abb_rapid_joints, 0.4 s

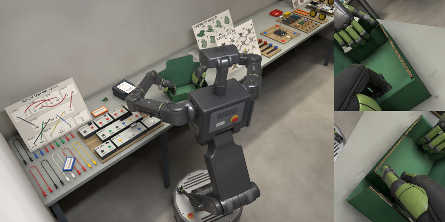R joints 82 43 -86 87 98 -75 -51, 496 -195 909, 4 -31 -95, -3 95 -31, 0, tips 64 95 80, 23 80 105, 5 84 111, -13 78 106, -32 69 91. L joints 73 32 -82 78 110 -61 -59, 503 61 877, 0 -7 -100, 6 100 -7, 18, tips 15 -31 124, 21 -63 124, 4 -64 123, -12 -63 121, -27 -61 109. Torso joints 412. Base. Camera -917 671 2212, 67 -27 -69, -41 -91 -3
T_ROB_R: MoveAbsJ [82.1,42.9,-86.0,86.7,98.0,-74.9,-51.2], vmax, fine, tool0;
T_ROB_R: g_MoveTo 0.0;
T_ROB_R: Set_thumb [64.0,95.2,80.0];
T_ROB_R: Set_index [23.0,80.2,105.2];
T_ROB_R: Set_middle [5.0,84.0,110.9];
T_ROB_R: Set_ring [-13.2,78.1,105.8];
T_ROB_R: Set_little [-31.6,68.7,91.2];
T_ROB_L: MoveAbsJ [72.9,32.2,-82.2,77.9,110.3,-60.6,-58.5], vmax, fine, tool0;
T_ROB_L: g_MoveTo 18.2;
T_ROB_L: Set_thumb [15.3,-30.5,123.5];
T_ROB_L: Set_index [20.9,-63.5,124.3];
T_ROB_L: Set_middle [4.2,-63.9,123.3];
T_ROB_L: Set_ring [-11.8,-63.0,120.6];
T_ROB_L: Set_little [-27.4,-61.2,108.9];
Set_torso [411.6];
Set_base [0.0,0.0,0.0];

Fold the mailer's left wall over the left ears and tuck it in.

T_ROB_R: MoveAbsJ [81.6,41.2,-87.8,84.8,96.7,-76.4,-50.6], vmax, fine, tool0;
T_ROB_R: Set_index [23.8,82.3,106.0];
T_ROB_R: Set_middle [5.0,84.6,110.8];
T_ROB_R: Set_ring [-14.4,84.2,109.8];
T_ROB_R: Set_little [-31.6,68.6,91.2];
T_ROB_L: MoveAbsJ [74.8,30.9,-84.7,78.0,106.7,-61.3,-54.5], vmax, fine, tool0;
T_ROB_L: g_MoveTo 3.5;
T_ROB_L: Set_thumb [19.2,-62.1,109.5];
T_ROB_L: Set_index [20.4,-45.7,117.8];
T_ROB_L: Set_middle [4.2,-57.9,121.7];
T_ROB_L: Set_ring [-12.0,-60.2,120.1];
T_ROB_L: Set_little [-27.1,-62.4,109.0];
